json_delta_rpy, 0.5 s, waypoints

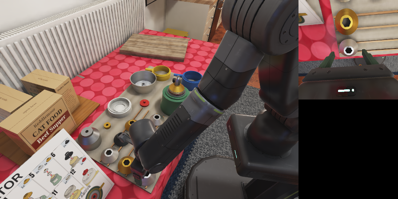R 512 174 73, 0 0 -100, -33 -94 0, 88. Base. Camera 458 432 687, 11 -71 -69, -99 -15 0

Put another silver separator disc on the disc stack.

{"arm": {"position": {"x": -0.9, "y": -1.8, "z": -43.1}}, "base": {"forward": -0.1, "left": 0.2, "turn_left": 0.0}}
